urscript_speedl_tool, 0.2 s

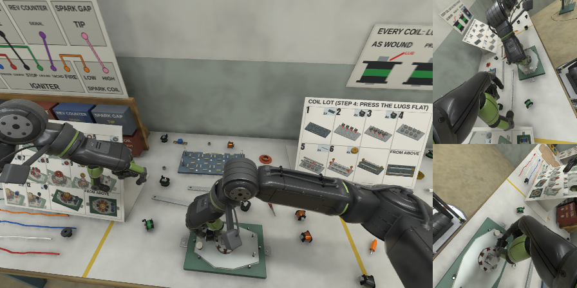R -18 502 221, 21 98 -1, -98 21 7, 10, tips 16 29 124, 15 64 125, 7 45 63, -10 43 56, -22 41 51. L -219 378 277, 0 100 -1, -96 0 -27, 37, tips 15 -11 114, 15 -83 115, 6 -43 74, -10 -40 66, -21 -39 60. Base. Head 6 41. Camera 1383, 0 66 75, 100 0 0

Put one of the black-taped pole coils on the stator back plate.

speedl(in_tool([0.000, 0.006, 0.037, 0.00, 0.00, 0.00]), a=5) # right
rq_move(255) # right
set_thumb([0.000, 0.000, 0.000]) # right
set_index([0.000, 0.000, 0.000]) # right
set_middle([0.000, 0.000, 0.000]) # right
set_ring([0.000, 0.000, 0.000]) # right
set_little([0.000, 0.000, 0.000]) # right
speedl(in_tool([0.000, 0.000, 0.000, 0.00, 0.00, 0.00]), a=5) # left
rq_move(155) # left
set_thumb([0.000, 0.000, 0.000]) # left
set_index([0.000, 0.000, 0.000]) # left
set_middle([0.000, 0.000, 0.000]) # left
set_ring([0.000, 0.000, 0.000]) # left
set_little([0.000, 0.000, 0.000]) # left
set_base([0.000, 0.000, 0.00])
set_head([0.00, 0.00])
